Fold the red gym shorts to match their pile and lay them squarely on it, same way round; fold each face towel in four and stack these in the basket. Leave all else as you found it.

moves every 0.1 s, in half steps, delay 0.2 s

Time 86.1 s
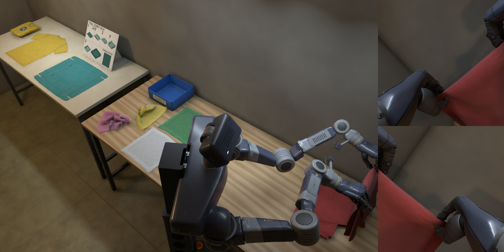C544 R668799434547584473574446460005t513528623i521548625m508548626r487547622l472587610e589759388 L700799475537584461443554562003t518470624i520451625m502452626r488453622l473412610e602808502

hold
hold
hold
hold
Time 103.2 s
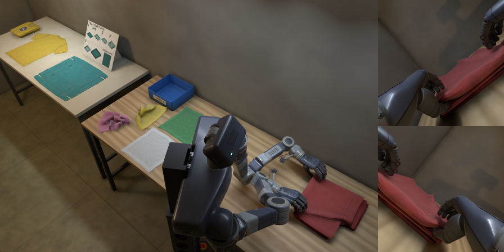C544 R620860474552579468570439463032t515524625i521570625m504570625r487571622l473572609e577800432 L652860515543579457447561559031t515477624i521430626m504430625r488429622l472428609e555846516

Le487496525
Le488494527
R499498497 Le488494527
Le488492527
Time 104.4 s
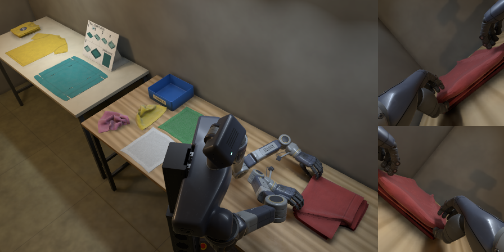C544 R615858478552579468570439463031t515524625i521570625m504570625r487571622l473572609e575800435 L647858519543579457447561559031t515477624i521430626m504430625r488429622l472428609e547845524

R470474519506500507500 L471474520506500507500
R469464521507500508500 L469466521507500510500e493494521
R475458517507500510500 L474458519509500510500
R481456513509500510500e512466499 L482454512509500510500
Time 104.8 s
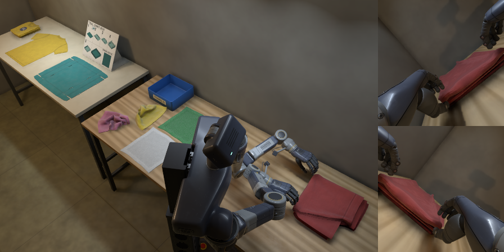C544 R609853483549582472572443460031t515524625i521570625m504570625r487571622l473572609e575797437 L641853524539583460444556561031t515477624i521430626m504430625r488429622l472428609e545845526

R489454506511500514500 L489454506511500514500
R496454500514500517500 L495454502512500516500
R499454497514500517500 L499454497512500516500
R499456497512500516500 L497456497512502516500
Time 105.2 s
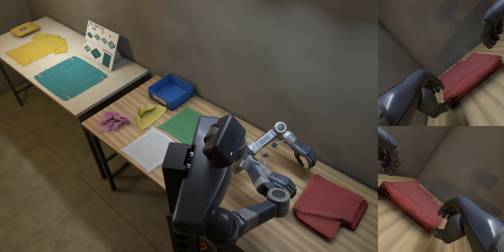C544 R606843485540589479578455456031t515524625i521570625m504570625r487571622l473572609e579790434 L638843527530589467439545565031t515477624i521430626m504430625r488429622l472428609e547842533

R498460499511500514500 L497456497511502514500
R498462499510500513500e513468486 L498460499511500514500
R499466497509500510500e512466483 L498466499510500511500
R497470497507500508500e509472484 L499470497507500508500
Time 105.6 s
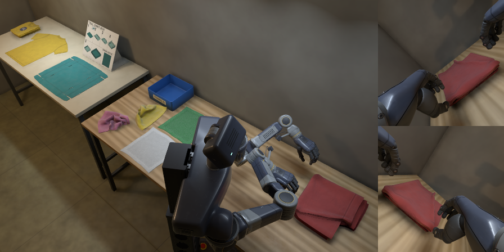C544 R606835485529595487582469453031t515524625i521570625m504570625r487571622l473572609e583785429 L638835527519595475435531569031t515477624i521430626m504430625r488429622l472428609e553836541

R497482497504500506500e504480495 L497480497504500506500
L497492497
hold
R498498499
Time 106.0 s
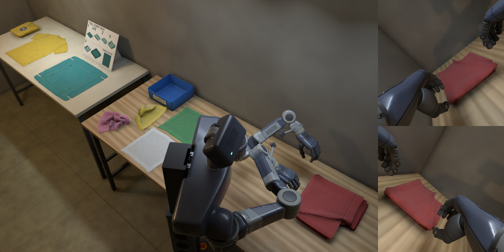C544 R606831485524596490584474452031t515524625i521570625m504570625r487571622l473572609e584780427 L638831527514597479433525570031t515477624i521430626m504430625r488429622l472428609e555832544

hold
B498501502
B494504506
B489508511
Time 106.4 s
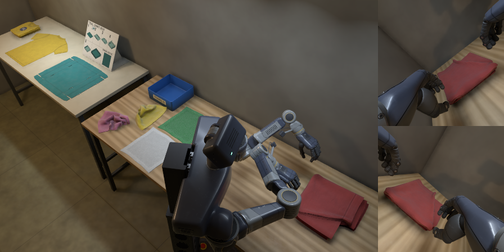C544 R606831486524596490584474452031t515524625i521570625m504570625r487571622l473572609e584780428 L638831527514597479433525570031t515477624i521430626m504430625r488429622l472428609e555832544

B483512516
B478516521
B474519526
B469522531
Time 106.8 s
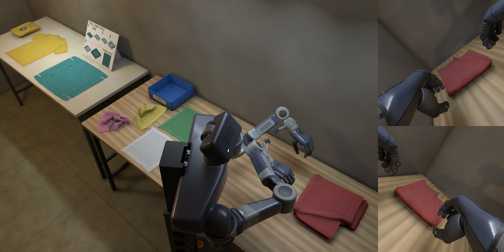C544 R598831497525596492586474456031t515524625i521570625m504570625r487571622l473572609e579780438 L628831539515597479430525567031t515476624i521430626m504430625r488429622l472428609e544832552

L499498497 B465524535
B461526538
B457529542
B453532545
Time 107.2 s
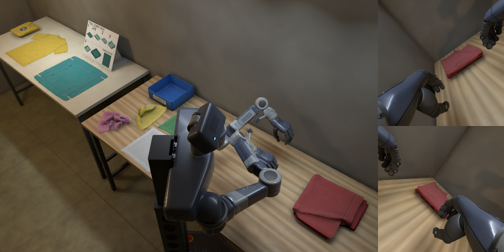C544 R579831519526596494590474466031t515524625i521570625m504570625r487571622l473572609e566780459 L604831565518597481423525559031t515476624i521430626m504430625r488429622l472428609e520832569

B450533548
B447534551
B445536554
B444538555
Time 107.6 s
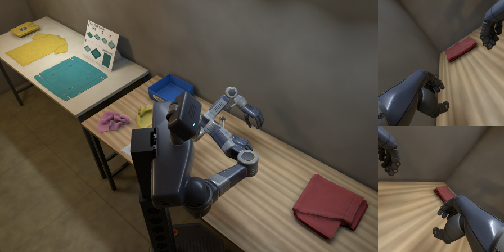C544 R548831547526596498594474480031t515524625i521570625m504570625r487571622l473572609e545780485 L566831596520597484415526547031t515476624i521430626m504430625r488429622l472428609e482832587

B442538556
B441538557
R498498495502500501500 B441539557
B441539557
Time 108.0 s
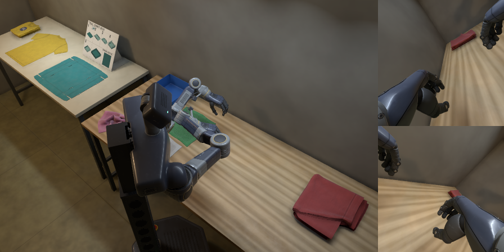C544 R507831574526596503596474496031t515524625i521570625m504570625r487571622l473572609e515780512 L517831625523597488409526531031t515476624i521430626m504430625r488429622l472428609e435832601

B441539557
B442538557
B443537555
B445536553
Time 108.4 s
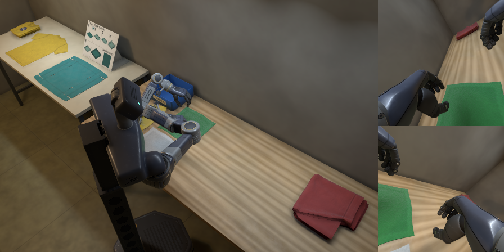C544 R462831593525597508596474514031t515524625i521570625m504570625r487571622l473572609e481780533 L462831645525597492404526515031t515476624i521430626m504430625r488429622l472428609e386832608

B448535551
B451533548
B454531545
B457529542
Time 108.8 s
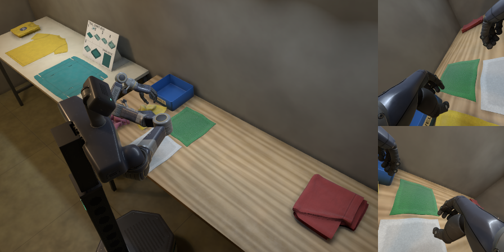C544 R418831603523597512592474529031t515524625i521570625m504570625r487571622l473572609e447780547 L410831654526597496403526499031t515476624i521430626m504430625r488429622l472428609e341832605

B461526538
B465524534
B470521530
B474518525
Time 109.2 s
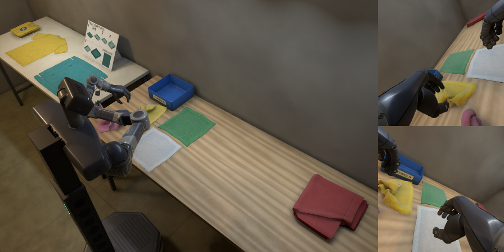C544 R385831605522597514588474540031t515524625i521570625m504570625r487571622l473572609e420780554 L370831656526597499404526487031t515476624i521430626m504430625r488429622l472428609e308832599

B479515521
B484511516
B489508511
B494504506
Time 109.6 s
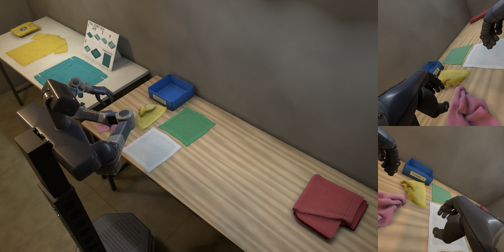C544 R366831605521597516585474545031t515524625i521570625m504570625r487571622l473572609e405780556 L348831655526597501405526481031t515477624i521430626m504430625r488429622l472428609e290832594

hold
hold
hold
hold
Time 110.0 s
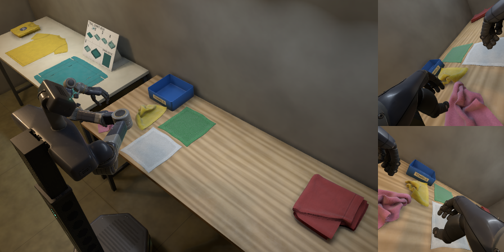C544 R364831605520597516585474546031t515524625i521570625m504570625r487571622l473572609e402780556 L346831654526597501405526480031t515476624i521430626m504430625r488429622l472428609e288832593

hold
hold
hold
hold
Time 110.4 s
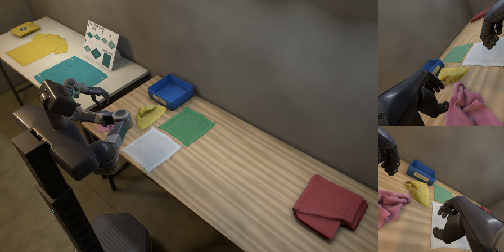C544 R363831605521597516585474546031t515524625i521570625m504570625r487571622l473572609e402780556 L345831654526597501405526480031t515476624i521430626m504430625r488429622l472428609e288832593

L503506503501502503500
L504516511500506504500
L508524517501508507500
L510528522501508507500
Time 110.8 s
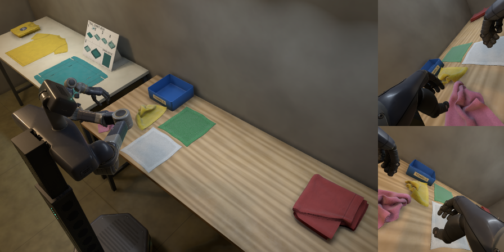C544 R364831605520597516585474546031t515524625i521570625m504570625r487571622l473572609e402780556 L346833656524597501405524482031t515476624i521430626m504430625r488429622l472428609e288832594

L509532524503510508500
L511534525502510510500
L511534525502510510500
L510534526502512510500
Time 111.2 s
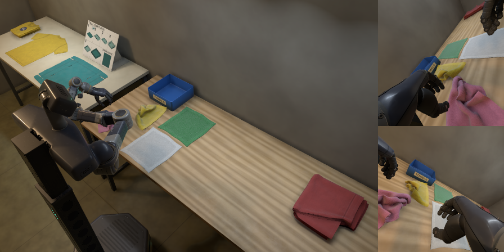C544 R364831605520597516585474546031t515524625i521570625m504570625r487571622l473572609e402780556 L348840661518598500402518489031t515476624i521430626m504430625r488429622l472428609e290829598

L511534525502510510500
L510528522503508508500
L506524516502508505500
L506518511502506505500
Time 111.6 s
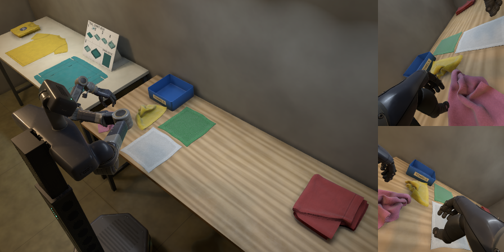C544 R364831605520597516585474546031t515524625i521570625m504570625r487571622l473572609e402780556 L350848667511599500401511497031t515476624i521430626m504430625r488429622l472428609e292826603

L504508506
hold
L499498497500500500500
hold
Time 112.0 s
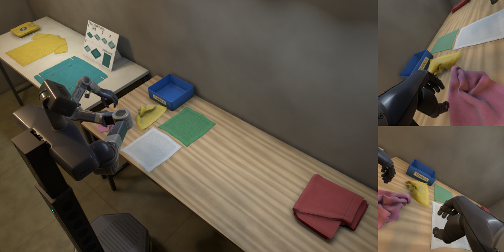C544 R364831605520597516585474546031t515524625i521570625m504570625r487571622l473572609e402780556 L350851670509600500400509500031t515476624i521430626m504430625r488429622l472428609e294824605

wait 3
L498498490
L496498480501500503500
L495500476500500504500
L496500474
L494502475500500504500
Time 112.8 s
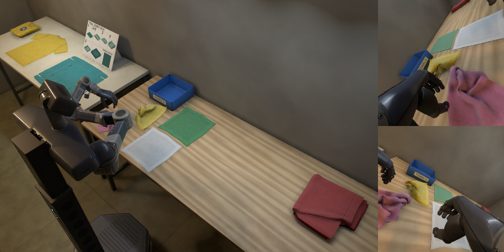C544 R364831605520597516585474546031t515524625i521570625m504570625r487571622l473572609e402780556 L349851667507600500400507500031t515477624i521430626m504430625r488429622l472428609e293826603

L492506474499500506500e489506486
L494506475500500504500
L495506478500500504500
L497510481499500506500
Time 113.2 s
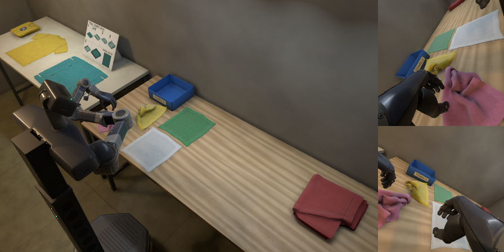C544 R364831605520597516585474546031t515524625i521570625m504570625r487571622l473572609e402780556 L348852662504600500400504500031t515476624i521430626m504430625r488429622l472428609e291828600

L497512488
L499514493501500503500
L498516495
L498516495
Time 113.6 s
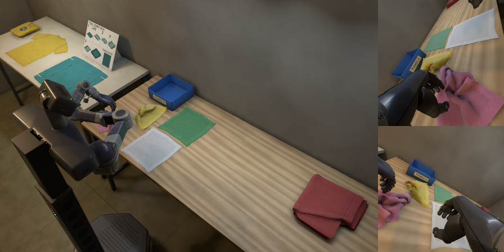C544 R364831605520597516585474546031t515524625i521570625m504570625r487571622l473572609e402780556 L347855659501600500400501500031t515476624i521430626m504430625r488429622l472428609e291830598

L500516496
L499516497
L499514497
hold
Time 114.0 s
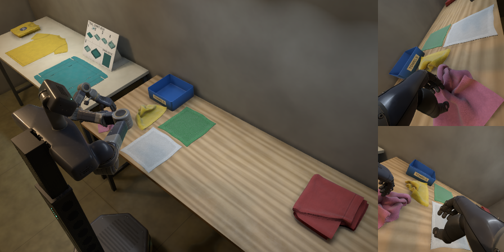C544 R364831605520597516585474546031t515524625i521570625m504570625r487571622l473572609e402780556 L347859659500600500400500500031t515476624i521430626m504430625r488429622l472428609e291831596

L502500496
hold
hold
hold
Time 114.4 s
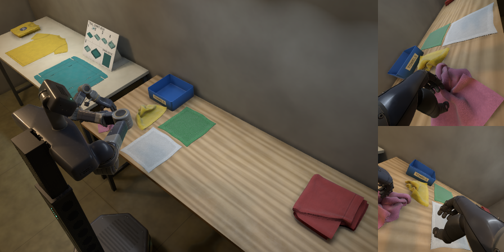C544 R364831605520597516585474546031t515524625i521570625m504570625r487571622l473572609e402780556 L347860659500600500400500500031t515476624i521430626m504430625r488429622l472428609e291832596

hold
R508500493t500492500i500508500m500508500r500508500l500509500 L501492498t500508500i500492500m500492500r500492500l500491500
R515500487499498502500t500489500i500511500m500511500r500511500e523490497 L499484497500498500500t500511500i500489500m500489500r500489500l501491500
R520500485499496502500l500509500e528480497 L499480497l501491500
R522500486499496502500l500505500e528480497 L502480496500498500500l500495500
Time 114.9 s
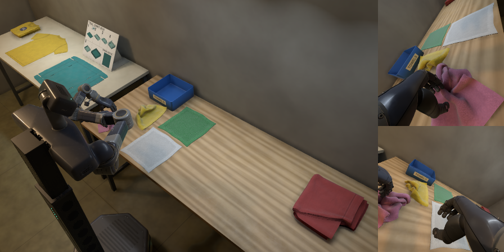C544 R365831604520597516585475547043t515518625i521576625m504577625r487577622l472579610e404779556 L347859659500600500400500499043t515482625i521424626m504424625r488423622l472421610e291831596

R524502485499496502500e528484497 L502480495500498500500
R527502484499496502500t500499500e536490494 L500478496500496500500
R528502482501496503500e538494493 L500476496
R531504479499496502500e539498491 L502478495500496500500
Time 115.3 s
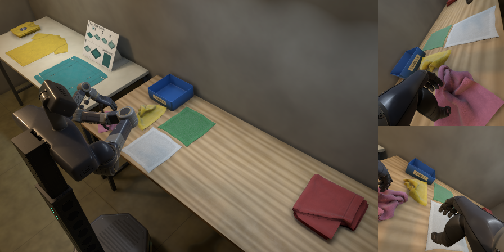C544 R371831601518597516583477550053t515513625i521581625m504581625r487582622l472584610e411776555 L347855659500600500400500497053t515487624i521419626m504419625r488419622l472416610e291831597

R533504480499496502500e542498488 L502480495
R535504481499494502500e543500486 L503482493500496500500
R538504480498494504500e547500484 L504484491500494500500
R541506477498494504500e549498478 L504488491500494500500e500502500
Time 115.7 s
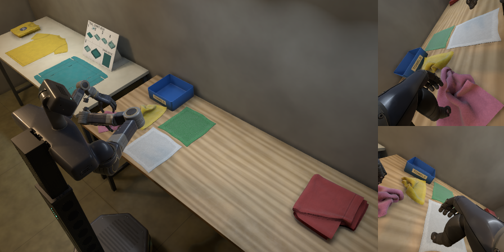C544 R378833598515597516582478553053t515512625i521581625m504581625r487582622l472584610e421775552 L347850658500600500400500494053t515487624i521419626m504419625r488419622l472416610e290830597

R544506476498494504500e551496475 L508488486500492500500e499506497
R546506477497492503500 L516490479498488499500e501510494
R548506476497492503500 L524492471498488499500
R553508474498492504500 L529492465498488499500
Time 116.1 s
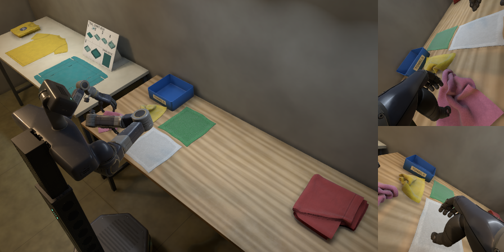C544 R387834593512598515579481558054t515512625i521581625m504581625r487582622l472584610e432775547 L350848655500600499401500488053t515487624i521419626m504419625r488419622l472416610e290831596

R555510474498492504500 L536492459498486499500
R556510472497492503500e560492450 L542492455498486499500
R556510472496492505500e558486445 L546494451498486499500
R557510475498492505500 L550494446498486499500
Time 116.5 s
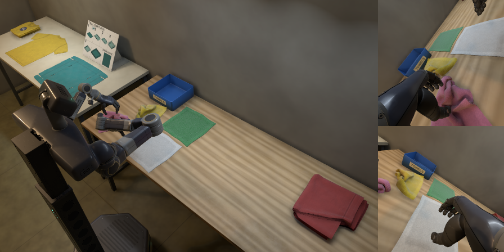C544 R399836588508599514576485563054t515512625i521581625m504581625r487582622l472584610e446774537 L357847647501600498403500477053t515487624i521419626m504419625r488419622l472416610e293835592

R557512475498492504500 L553494445498488499500
R554512476498490504500 L553494445498488499500
R552514477497490503500e543490434 L552496447498486499500
R549514478497492503500e537488436 L551496450500486500500
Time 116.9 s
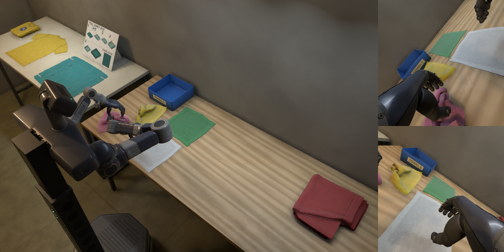C544 R412839583504599512572489569054t515512625i521581625m504581625r487582622l472584610e458773522 L369846635502600496405500467053t515487624i521419626m504419625r488419622l472416610e298839588

R546514481498492505500e531496435 L546498457498486499500
R541516481498492505500e524498441 L543498462498486499500
R538516484498494504500 L540500465498488499500
R534516487497494501500 L535502470500490500500
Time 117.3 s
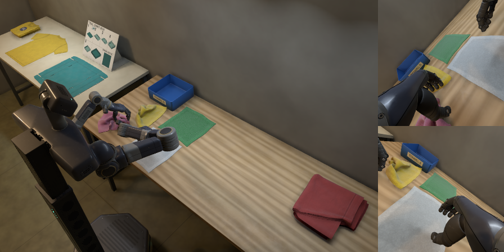C544 R422843578500599510567493574054t515512625i521581625m504581625r487582622l472584610e465771508 L380846626502600496410500457053t515487624i521419626m504419625r488419622l472416610e303841586

R532518488497496501500 L532508473500492500500
R532518488499496502500 L532510473498492499500e513502501
R529518489499496502500 L529512474498492499500
R527520488497496501500 L528514477500492500500
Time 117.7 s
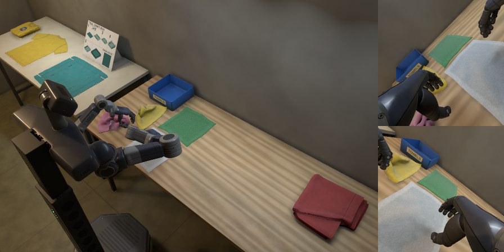C544 R430847576498600508565495576054t515512625i521581625m504581625r487582622l472584610e468772499 L388847620503600495413500451053t515487624i521419626m504419625r488419622l472416610e306842586

R525522489497496501500e506498476 L528518477500494500500
R521520492499496502500 L525520478501494498500e511506490
R519520491499496502500 L522520479501492498500
R518518493 L522520481500492500500
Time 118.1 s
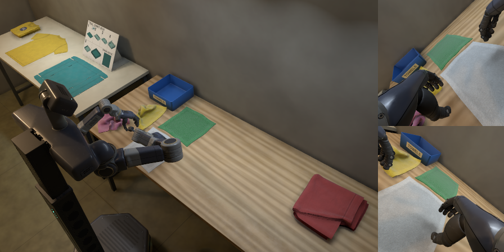C544 R435852574496600507562497578054t515512625i521581625m504581625r487582622l472584610e469772494 L394851615503600495416500446053t515487624i521419626m504419625r488419622l472416610e309843584

R518518493498498499500 L521518483500494500500
R516520494497496501500 L518520484498494499500
R513518495499496502500e502498490 L515520485498494499500
R511516496 L515518487500496500500
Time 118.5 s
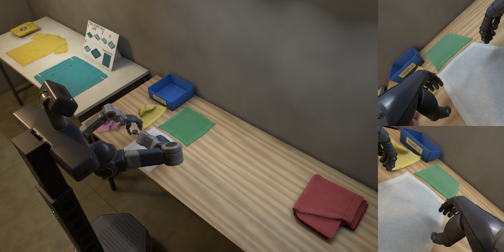C544 R440856573495600505560499580054t515512625i521581625m504581625r487582622l472584610e469774490 L399856611504600494419500441053t515487624i521419626m504419625r488419622l472416610e311845582

R508514497500498500500 L514518489501496498500
R506514496 L511516490501496498500
R508512497500498500500 L510514491500496500500
R505512498497498501500 L508512493500496500500
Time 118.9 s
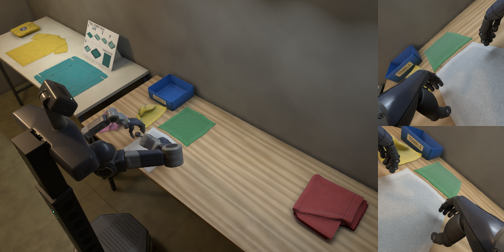C544 R442860572495600505558499581054t515512625i521581625m504581625r487582622l472584610e469775489 L403860609504600495421500439053t515487624i521419626m504419625r488419622l472416610e312846579

R501506498 L504506495
hold
hold
hold
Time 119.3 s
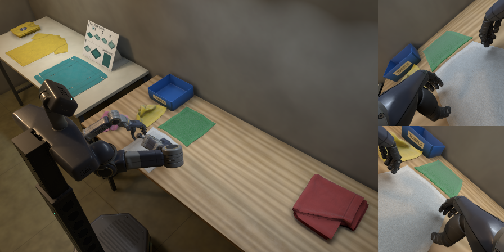C544 R443862572494600504558500582054t515512625i521581625m504581625r487582622l472584610e469775489 L404862608504600495422500437053t515487624i521419626m504419625r488419622l472416610e313846579

hold
L498500499
R497500501
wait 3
R500504500 L498504499
R500510500 L498510499
R498514499 L498514499
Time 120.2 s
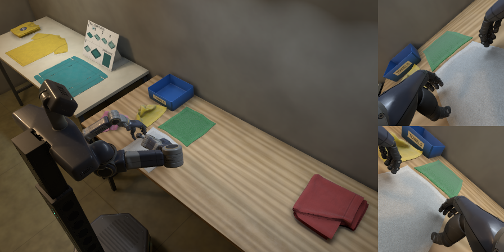C544 R443862572494600504558500582054t515512625i521581625m504581625r487582622l472584610e469776489 L404862608504600495422500437053t515487624i521419626m504419625r488419622l472416610e313846578

R498518499 L498518499
R498520499 L500520500
R498520499 L500520500
R498520499 L500518500
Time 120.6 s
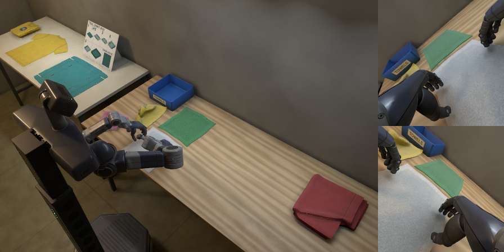C544 R443866572494600504558500582054t515512625i521581625m504581625r487582622l472584610e469780489 L404866608504600494422500437053t515487624i521419626m504419625r488419622l472416610e312847576

R498518499e499510506 L498518499
R500514500 L498516499
R500510500 L498512499
R498506499
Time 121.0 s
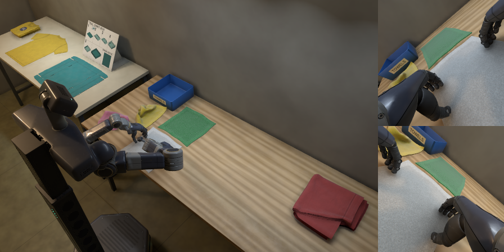C544 R443870572494600504558501582053t515512625i521581625m504581625r487582622l472584610e469782490 L404870608504600495422500437053t515487624i521419626m504419625r488419622l472416610e312849573

R498504499
Rm500501500 Lm500499501
hold
Rt500504500i500496501m500497501r500496500l500498500 Lt500495500i500504500m500503501r500504500l500503500
Rt500505500i500495501m500496501r500495500l500497500 Li500505500m500505500r500505500
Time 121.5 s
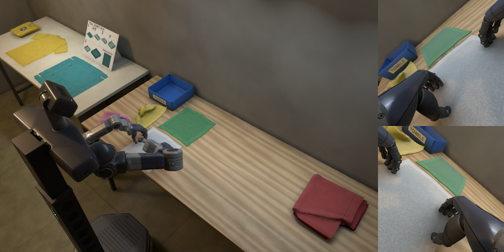C544 R443871572494600504558500582054t515512625i521581625m504581625r487582622l472584610e469783490 L404871608505600495422500437053t515487624i521419626m504419625r488419622l472416610e312849573

R498504499i500495500r500495500 Lt500495500i500505500r500505500l500503500
Rt500505500i500494500m500495500r500495500l500497499 Lt500495500i500506500m500505500r500505500l500503500
Rt500505500i500493500m500495500r500495500l500497500 L498504499i500506500m500505500r500505500l500503500
Rm500495500r500495500l500496500 Lt500496500i500506500m500505500r500505500l500503500
Rt500505500i500493500m500495500r500495500l500495500 Lt500496500i500506500m500505500r500505500l500503500
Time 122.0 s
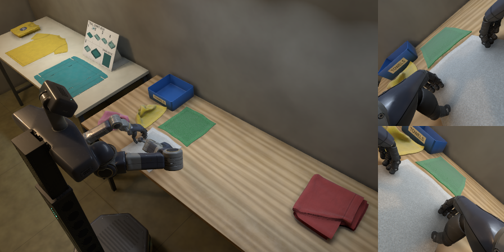C544 R443871573494600504558500582045t515515625i521575626m504576625r487575622l472580609e469783490 L404871608505600495422501437043t515483625i521426626m504424625r488425622l472421610e312849573

Rt500505499i500493499m500495500r500495500 Lt500495500i500506500m500505500r500505500l500503500
Rt500506499i499492499m500495500r500495500l500496500 Lt500495500i500507500r500505500l500504500
Ri499493499m500496500r500495500l500495500 Lt500494499i500507499m500504500r500505500
Rt500505500m500496500r500495500l500495500 Lt500494499i500507499m500504500r500505500l500504500
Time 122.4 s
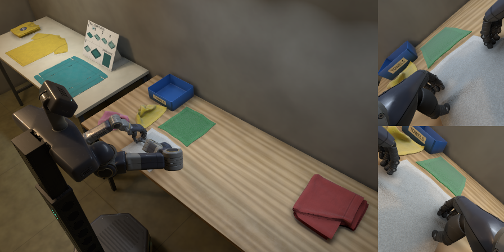C544 R443871573494600504558500582035t515519624i522567626m504570625r487569622l472574609e469783490 L404871608505600495422500437034t515480625i521432626m504430625r488431622l472424610e312849573

R499504497500500500500i500495500m500496500r500495500l500495500 Lt500494500i500507500m500504501r500505500l500505500
Rt500504500i500495500m500496501r500495500l500495500 Lm500504500r500505500
Rt500505500i500495500m500496501r500495500l500495500 Lt500496500i500506500m500504500r500505500l501505500
Rt500506500i500494500m500496501r500495500l500495500 Lt500495500i499508499m500505500r500505500l501506500
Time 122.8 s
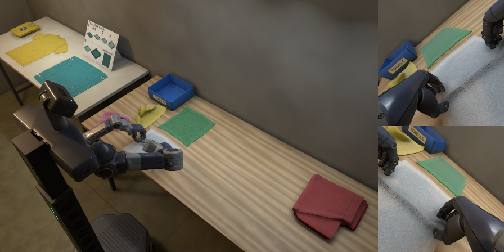C544 R443871573494600504558500582026t515522624i521562626m504565625r487563622l472569609e469783490 L404871608505600495422500437023t515475624i521439626m504434625r488437622l472430610e312849573

Ri500494500m499495500r500495500l500494500 Lt500495500i499508499r500505500l500506500
Rt500506500i500494500m499495500r500495500l500494500 Lt500495500i500507499m500504500r500505500l500506500
Rt500507500i500493499m500495500r500495500l501494500 Lt499494500i500507499m500505500r500505500l500506500
Rt500507500i500492499m500495500r500494500l501494500 Lt499493500i500506499r500505500l500506500
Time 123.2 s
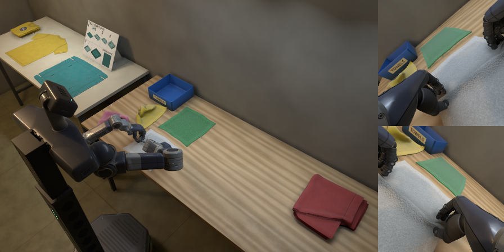C544 R443871573494600504557500582017t515526625i521556626m504559625r487557622l472562609e469783490 L404871608505600495422500437014t516471625i521446626m504438625r488443622l472436610e312849573

Rt500503499i500492498m500495500r500494500l500494500 Li500505499m500505500r500505500l500506500
Ri500497499m500494500r500494500l500494500 Lt499497499m500506500r500506500l500506499
Rm500494499l500494500 Ll500506499
Rm500494499 Lm500507499l500506500
